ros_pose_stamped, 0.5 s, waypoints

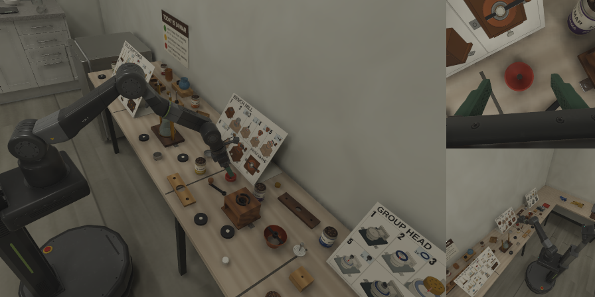R 708 -406 89, 37 -23 -90, -53 -85 0, 84. Base. Camera 3 -1037 982, 55 54 -64, 73 -68 7
pose: {position: {x: 0.7081, y: -0.4061, z: 0.0885}, orientation: {x: 0.938, y: -0.267, z: 0.215, w: 0.059}}
gripper: {position: 0.0844}
base: {forward: 0.0000, left: 0.0000, turn_left: 0.000}

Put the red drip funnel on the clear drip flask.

pose: {position: {x: 0.7231, y: -0.4087, z: 0.0201}, orientation: {x: 0.937, y: -0.266, z: 0.217, w: 0.063}}
base: {forward: 0.0000, left: -0.0002, turn_left: 0.000}
